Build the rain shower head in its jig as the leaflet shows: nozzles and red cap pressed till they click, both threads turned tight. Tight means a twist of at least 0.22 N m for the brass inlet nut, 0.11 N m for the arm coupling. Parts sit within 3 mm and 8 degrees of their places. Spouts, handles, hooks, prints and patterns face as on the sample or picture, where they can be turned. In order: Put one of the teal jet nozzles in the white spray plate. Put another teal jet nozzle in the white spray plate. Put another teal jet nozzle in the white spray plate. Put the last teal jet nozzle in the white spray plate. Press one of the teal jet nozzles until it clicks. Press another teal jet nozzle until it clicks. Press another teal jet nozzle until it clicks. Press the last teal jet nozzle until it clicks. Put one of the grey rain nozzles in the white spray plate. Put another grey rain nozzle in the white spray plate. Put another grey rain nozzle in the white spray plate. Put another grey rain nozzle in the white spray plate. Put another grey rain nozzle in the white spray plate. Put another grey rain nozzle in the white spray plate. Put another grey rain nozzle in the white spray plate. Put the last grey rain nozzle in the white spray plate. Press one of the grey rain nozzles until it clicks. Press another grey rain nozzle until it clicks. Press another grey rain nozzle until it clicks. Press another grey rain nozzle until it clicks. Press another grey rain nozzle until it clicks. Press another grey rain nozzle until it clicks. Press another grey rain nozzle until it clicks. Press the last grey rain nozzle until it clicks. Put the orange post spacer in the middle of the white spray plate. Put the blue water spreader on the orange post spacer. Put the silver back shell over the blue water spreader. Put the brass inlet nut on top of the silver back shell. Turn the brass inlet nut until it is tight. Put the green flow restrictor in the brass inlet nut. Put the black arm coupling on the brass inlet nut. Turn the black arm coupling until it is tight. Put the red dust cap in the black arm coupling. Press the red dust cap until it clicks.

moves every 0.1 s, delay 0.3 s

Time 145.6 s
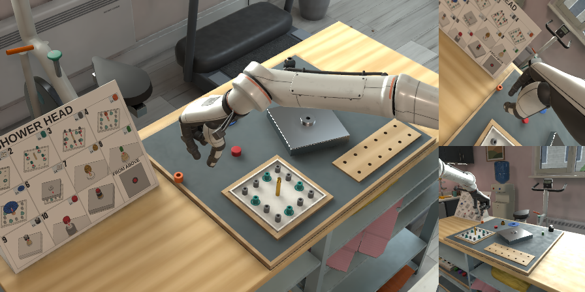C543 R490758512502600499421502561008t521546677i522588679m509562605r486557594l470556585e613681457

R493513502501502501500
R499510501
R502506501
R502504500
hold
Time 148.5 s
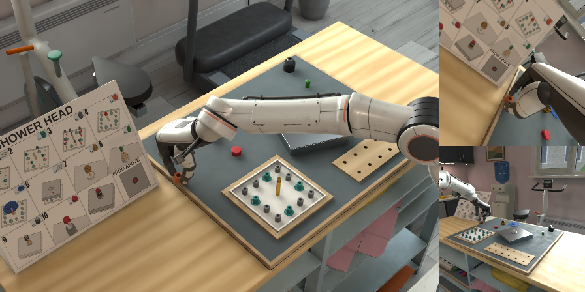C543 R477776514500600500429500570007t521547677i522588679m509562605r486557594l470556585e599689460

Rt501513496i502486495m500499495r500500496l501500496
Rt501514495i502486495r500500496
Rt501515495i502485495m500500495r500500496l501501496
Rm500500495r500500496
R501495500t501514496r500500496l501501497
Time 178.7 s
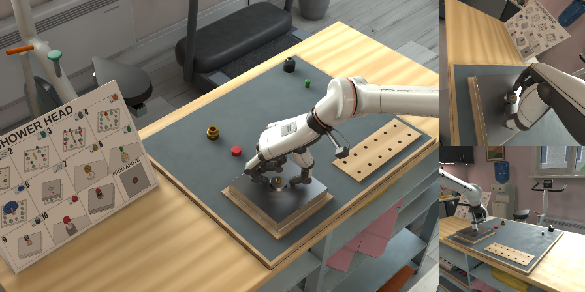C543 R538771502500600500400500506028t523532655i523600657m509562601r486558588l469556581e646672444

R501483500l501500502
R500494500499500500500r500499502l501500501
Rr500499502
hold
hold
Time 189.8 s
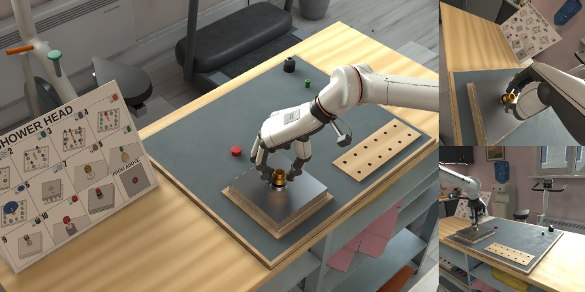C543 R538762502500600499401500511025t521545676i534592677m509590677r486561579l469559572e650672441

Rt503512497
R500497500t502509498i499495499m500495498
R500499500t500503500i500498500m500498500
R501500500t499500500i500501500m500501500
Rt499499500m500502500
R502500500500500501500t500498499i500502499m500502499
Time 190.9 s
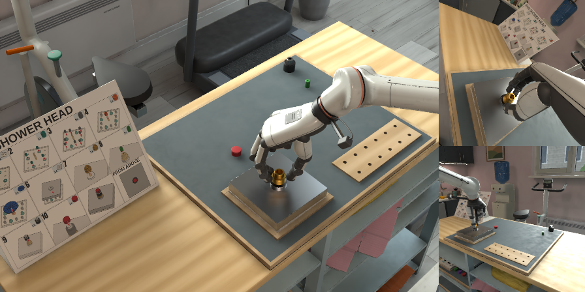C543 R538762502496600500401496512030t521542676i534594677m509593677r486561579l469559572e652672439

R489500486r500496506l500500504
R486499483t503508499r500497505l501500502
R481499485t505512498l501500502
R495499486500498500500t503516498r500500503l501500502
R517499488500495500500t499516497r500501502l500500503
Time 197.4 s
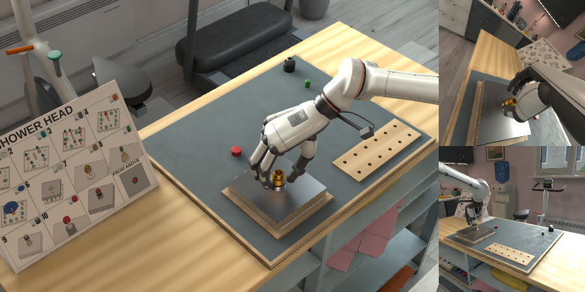C543 R537762500486599496405486472042t522536676i533600678m509599678r486557593l469556584e644672446

R495498478t502507499
R491499479t502509499
R502499487t500511499
R517499498t499511499
R519499518t499503500
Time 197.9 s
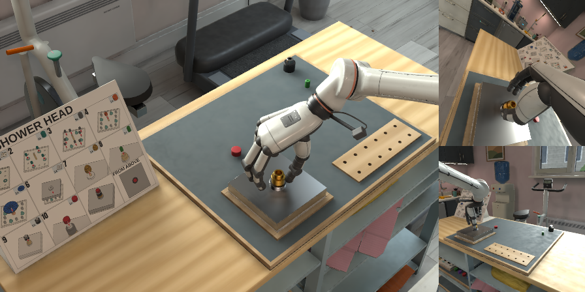C543 R533762497487599496405487472052t522526677i533600678m509599678r486557593l469556584e644673447

R512499533t500498500
R505500526
Rt500497500
hold
hold
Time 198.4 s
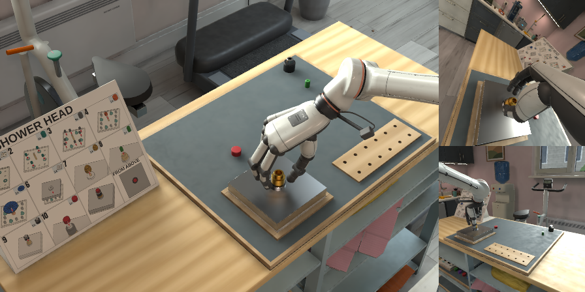C543 R538762500486599496405486472042t522536676i533600678m509599678r486557593l469556584e645672446

R491500498
R484500495
R490501488
R499500482t500502500
R496499479t501506500
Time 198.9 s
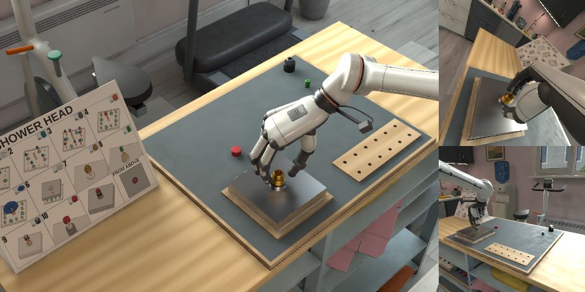C543 R537762503487599496405486472045t521533676i533600678m509599678r486557593l469556584e643673448

R492499481t502508499
R503499488t501510499
R517499499t500509499
R518498519t500502500
R509499532t499498500
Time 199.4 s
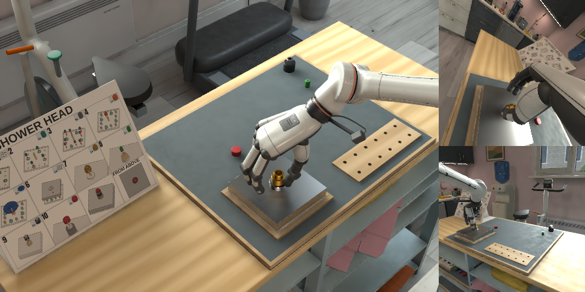C543 R533762494487599496405487472049t522529677i533600678m509599678r486557593l469556584e644672446

R494500523
R485501504
R491500489t500499500
R499499482
R496499479t502506500
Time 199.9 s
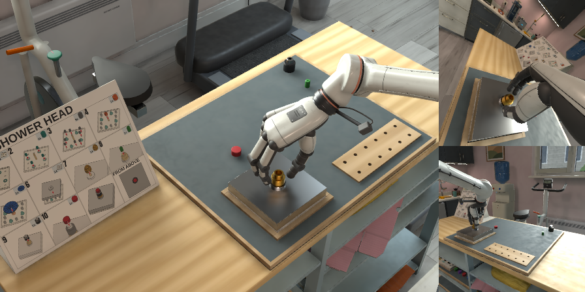C543 R536762502486599496405486472044t521534676i533600678m509599678r486557593l469556584e643673448

R492499480t503508499
R502499487t501510499
R516499499t500509499
R518499519t499502500
R509499532t499498500
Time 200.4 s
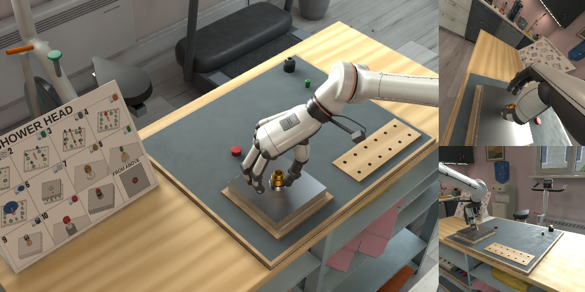C543 R533762494487599496405487472049t522529677i533600678m509599678r486557593l469556584e644672446

R495500523
R486500504
R490500488t500499500
R498499481
R496499479t502506500
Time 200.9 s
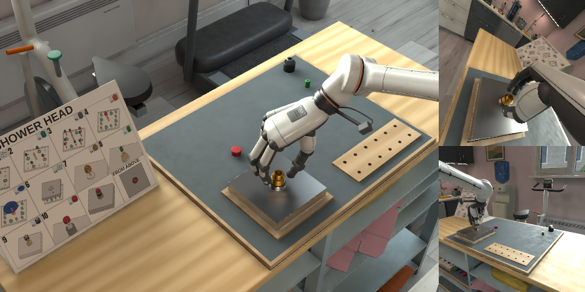C543 R536762503486599496405486472044t521534676i533600678m509599678r486557593l469556584e643673448

R492500480t503509499
R503500487t501510499
R517499499t500509499
R518498519t499502500
R509499532t499498500
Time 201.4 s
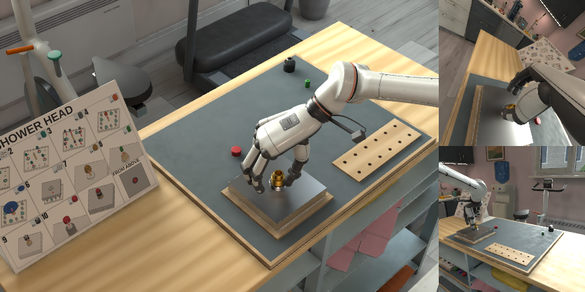C543 R533762494487599496405487472049t522529677i533600678m509599678r486557593l469556584e644672446

R495501523
R486501504
R490499489
R498499482
R496499478
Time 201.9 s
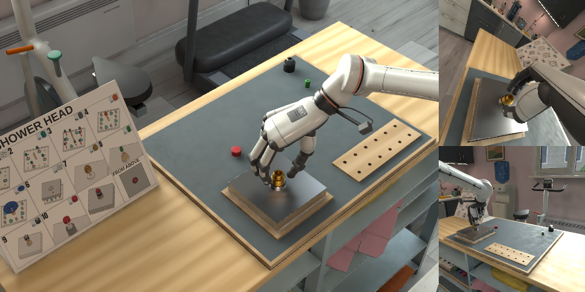C543 R537762502486599496405486472044t522534676i533600678m509599678r486557593l469556584e643673448

R492499480t503508500
R502499487t501510499
R516500499t500509499
R518499518t499502500
R511499532t499498500
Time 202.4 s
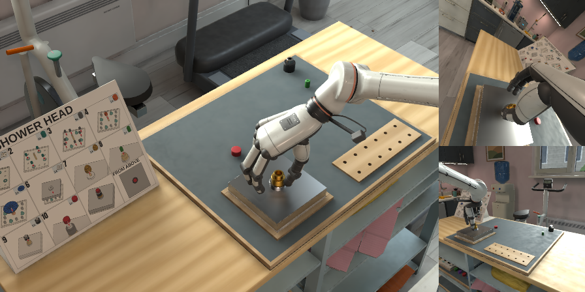C543 R533762494487599496405487472050t522528677i533600678m509599678r486557593l469556584e644672446

R504500525
hold
Rt500499500
R501499499
R499499500
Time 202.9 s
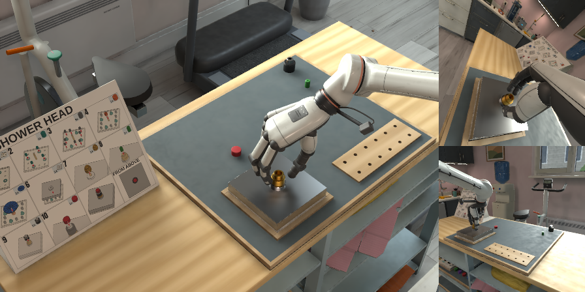C543 R538762503486599496405486472044t521534676i533600678m509599678r486557593l469556584e643673448

R491499498
R485500494
R491500488
R499499482
R496499479t502506500
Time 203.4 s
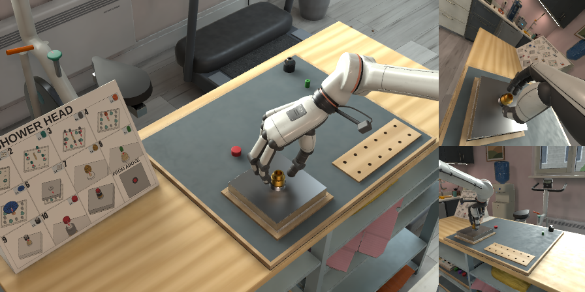C543 R536762503487599496405486471045t521533676i533600678m509599678r486557593l469556584e643673448

R492500481t502508499
R503500488t501510499
R517500499t500509499
R518498519t499502500
R509499532t499498500
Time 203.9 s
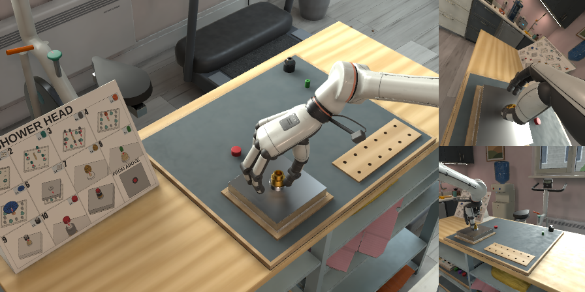C543 R533762494487599496405487472049t522529677i533600678m509599678r486557593l469556584e644672446

R494500523
R485501504
R490500489t500499500
R499499482
R496499479t502506500
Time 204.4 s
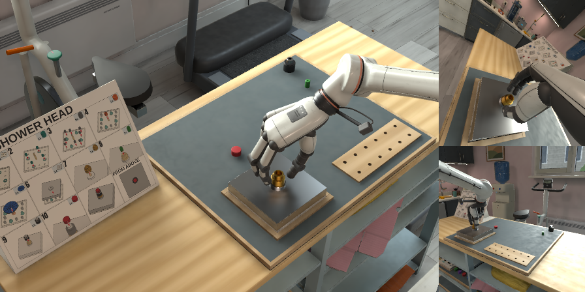C543 R536762502486599496405486472044t521534676i533600678m509599678r486557593l469556584e643673448

R492500480t503508500
R502500488t501510499
R516499499t500509499
R518498518t499502499
R511500532t499498500
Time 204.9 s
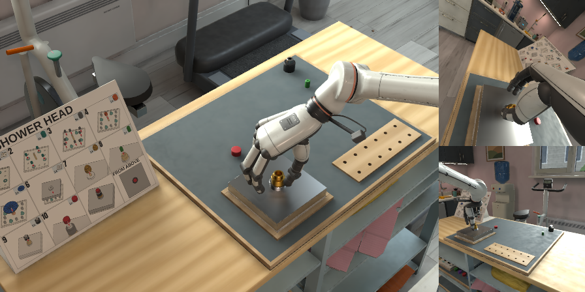C543 R533762494487599496405487472049t522529677i533600678m509599678r486557593l469556584e644672446

R504501526
R501500509
Rt500499500
hold
R499499499
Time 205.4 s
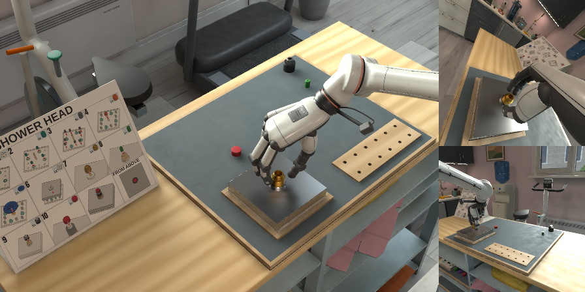C543 R538762503486599496405486472043t522535676i533600678m509599678r486557593l469556584e643673448

R492499497
R487499494
R492500488
R499500483
R497500479t502505500
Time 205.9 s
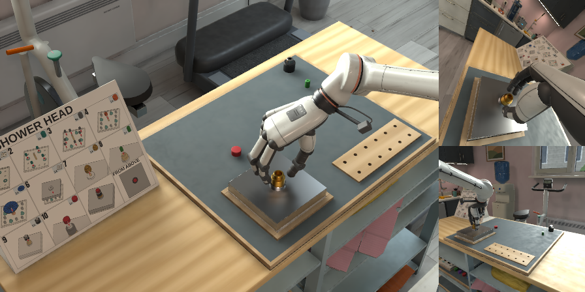C543 R536762502487599496405486471044t521534676i533600678m509599678r486557593l469556584e643673448

R493499481t502507500
R503499489t501508499
R516499500t500507499
R517499519t500501500
R508500531t499498500
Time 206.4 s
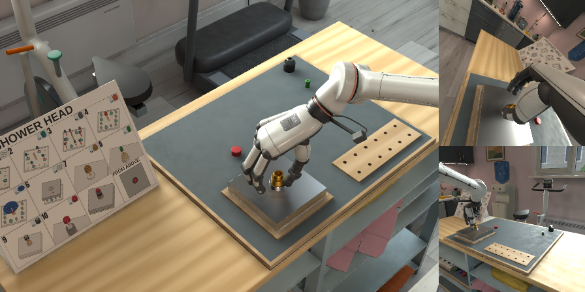C543 R533762494487599496405487472048t522530677i533600678m509599678r486557593l469556584e645672446

R494500522
R486500503
R491499489
R499499482
R497500479t503505500
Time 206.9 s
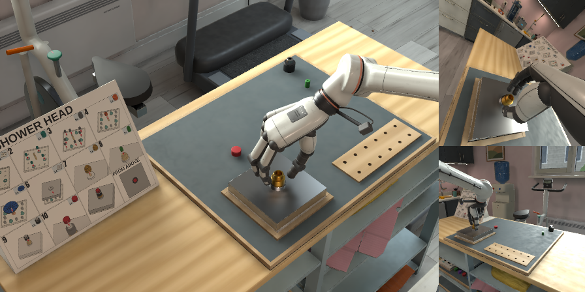C543 R537762502486599496405486472044t521534676i533600678m509599678r486557593l469556584e643673448

R493500480t504507500
R503499488t503509499
R516499500t501508499
R516499519t499501500
R509500531t499498500
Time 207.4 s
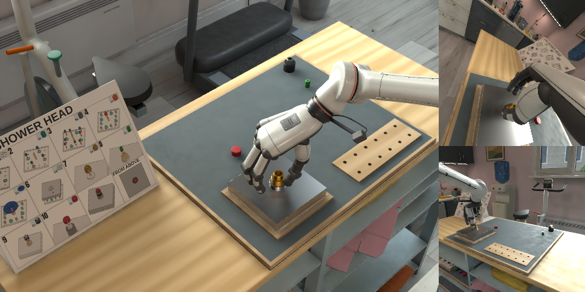C543 R533762494487599496405487472049t522529677i533600678m509599678r486557593l469556584e645672446

R503500524
Rt499498500
hold
R501499499
R501500499t500502500i500499500m500498500
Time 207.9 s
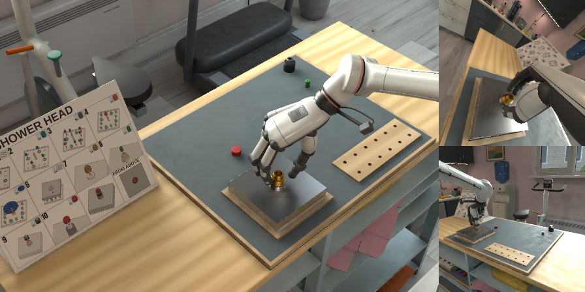C543 R538762503486599496405486472044t522534676i533600678m509599678r486557593l469556584e643673448

R501502497t500508500i500493500m500492500
R500503495t500511500i500490500m500489500
Rt500511500i500490500m500489500
Rt500505500m500501500
Rt501508497i500499499m500497498r500500499l501500499
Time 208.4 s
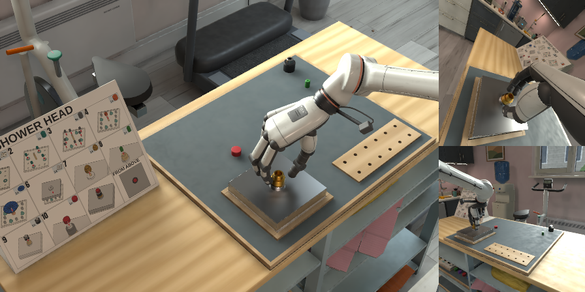C543 R538763502487599496405486472040t521536676i533598678m509597678r486557593l469556584e643673448

Rt502523492i498492497m499489495r500500496l501500497
Rt503527490i498489496m499486494l501501496
Rt502524492r500500496
Rt502525492i498487496m500485495r500500496l501501497
Rr500500496l501501497
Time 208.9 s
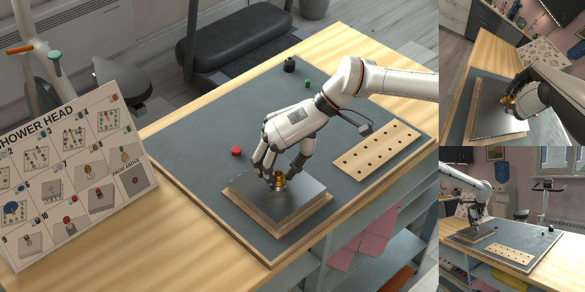C543 R538763502487599496405486472025t522544676i534591677m509591677r486557592l470556583e644673447

Rm500486495r500501496l500501497
Rr499501496l500501497
R501500499500504500500
R501500499500508500500r499501496l500501497
R501500499500510500500
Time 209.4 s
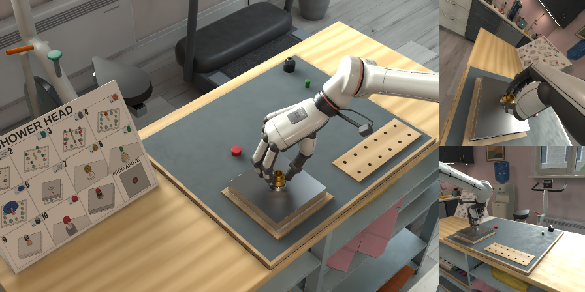C543 R538763502487599496405486472024t522545676i533590677m509590678r487557586l470558577e644673447

R501500499500511500500t503530489i498486496m499484493r500502497l500501497
R501500499500511500500t503529490i498487496m499484494
R500499499501510500500t503530489i498486496r500502499
R500499499501510500500t505534487i498485495m500482492r499502499
R500500499500511500500t506538485i498483494m500480491
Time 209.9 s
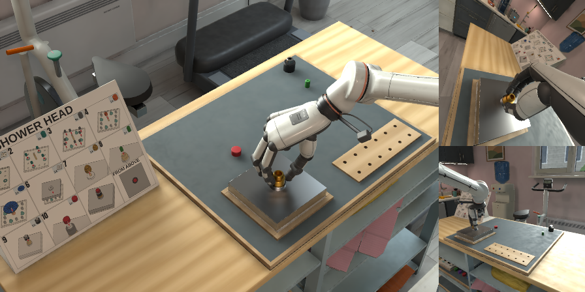C543 R538763502486599497402486485024t521545676i533589677m509590678r486558581l469559573e647672443

R500500500500511500500t506535487i497485495m500482492
R500499499500510500500t506528490i498489496m500485494r500501499
R500500499501510500500t506532488i497487496m499484493
R500500500501510500500t507536486i497485495m499481492
R500500500500511500500t508538485i497484495
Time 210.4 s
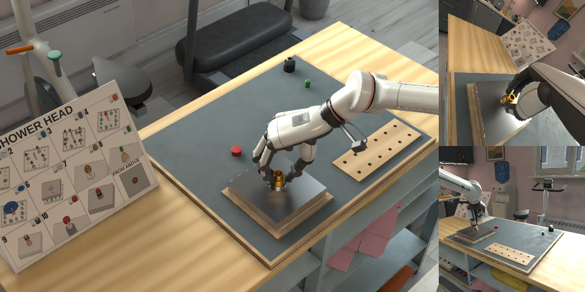C543 R538763501486599500401486505023t519545676i534588677m509589677r485561579l469560572e652672439

R500500500500510500500t509538485
R500500500501508500500
R500500500501505500500
R500500501500504500500
R500500501500504499500
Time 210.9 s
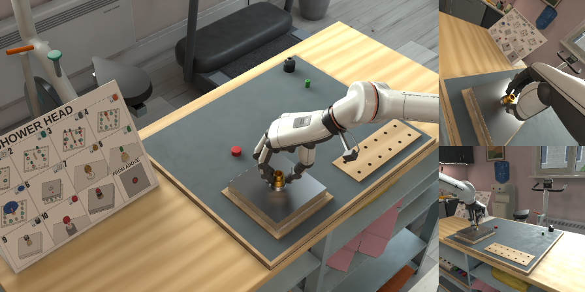C543 R538763501486599502404486523022t518545676i534588677m508589677r486561579l469560572e657673436

R500500501500504499500t511538485
R500500501500504500500
R500500501500504500500
R500500501500504500500
R500500501500504500500t512537485
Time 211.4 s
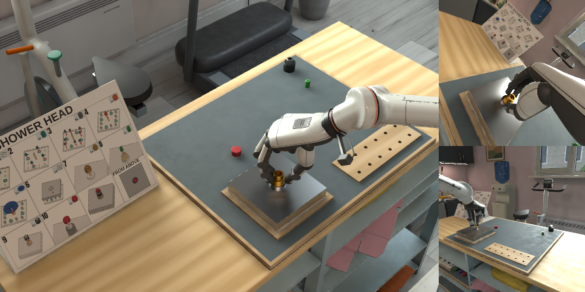C543 R538763501487599504406486530022t517545676i534587677m508589677r486561579l469560572e658673435

R500500501500504500500
R500500501500504499500
R500500500500500500500
Rt513537486
hold
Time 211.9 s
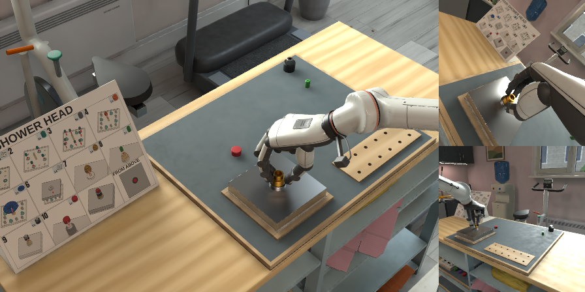C543 R538763501487599505408486536022t518545676i534587677m508589677r486561579l469560572e659673434

hold
Rt513537485
hold
R500502500t511530489i497491497m500489495
Rt510523493i498494498m500492497
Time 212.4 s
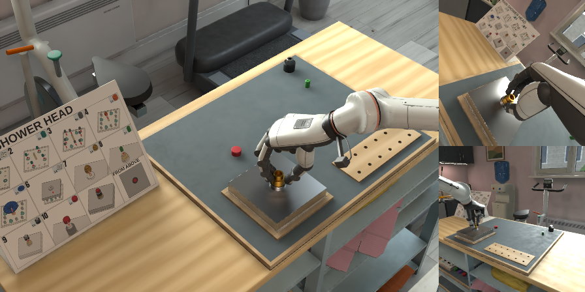C543 R538763501486599505408485536021t519544676i534587677m508588677r486561579l469560572e660673434

Rt504515496i498497499m500494498
Rt501510498i499499500m500497499
Rt498505499i500502501m501499500r500500501
Rt497502499i500504501m501500500r500499502l501499502
Rt497503499r500499504l501498503
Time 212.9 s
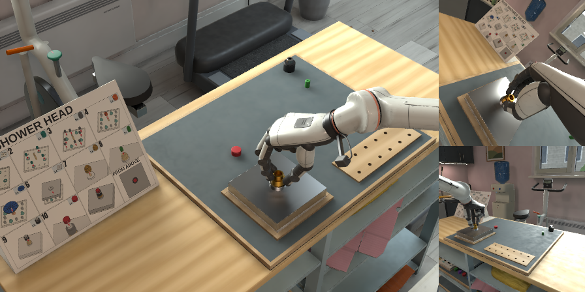C543 R538762501486599505408485536020t526545676i533586677m508587677r486561579l469560572e660673434

Rt497503499i500502500r500499503
R500500500500500500500i500499500m500501501l501499502
Ri501499500
Rt497504499
Rt498505499i500499500m500499500
hold
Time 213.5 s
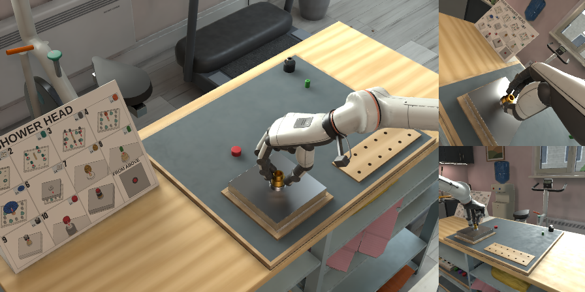C543 R538762501486599505408485537024t524544676i533590677m509587677r486560583l469558575e660674434

R500500500500500500500
Rt498505499
hold
R501500501t498505499
Rt498503499
Rt500501500m500499500
Rt500499500i500501500m500501500
Rt500498500i500502500m500502500
Rt499498500i500503500m500503500
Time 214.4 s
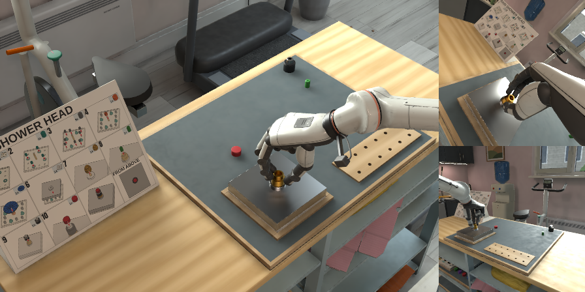C543 R538762501486599505408485537023t524543676i533588678m509588677r486560583l470558576e660674434

Rt500497500i500503500m500503500
Rt499494500i500506500m500507500r500499502l500499502
Rt499495500r500498506l500500504
Rt498497500i501504500r500498507l500500504
Rt499499500r500499507l500500504
Rt499499500i500501500m500501500r500500503
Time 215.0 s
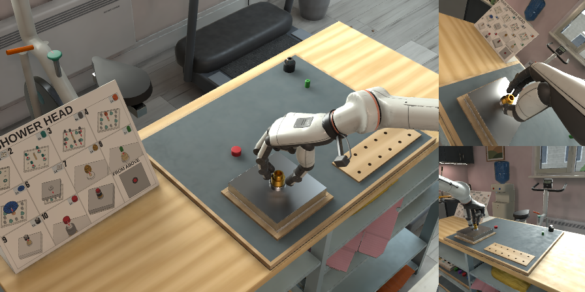C543 R538762501486599505408485537035t523538676i533594678m509594677r486559584l469557577e660674434

Rr500500503l500500502
Rl501500502
hold
R501501500500498500500l501499501
R501503502500491499500l500499501
R501504503499485498500l500499501
R500502503499483499500
